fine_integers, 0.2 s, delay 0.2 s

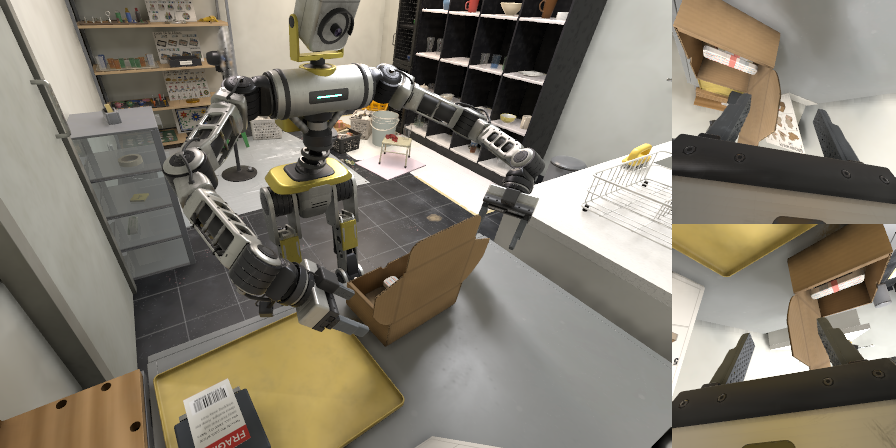R 604 -200 970, 19 74 -64, -97 24 0, 76. L 563 214 971, 33 -69 -64, 90 43 0, 76. Base. Camera 949 -432 1451, -72 40 -57, 47 88 2
60426,-19971,97006,-14567,18647,6772,7621,56350,21420,97141,12500,19753,-5782,7589,0,0,0

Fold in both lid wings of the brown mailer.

61217,-16417,95745,-14073,18800,6933,3018,57527,18169,95830,11906,19918,-5900,2989,2,4,-1
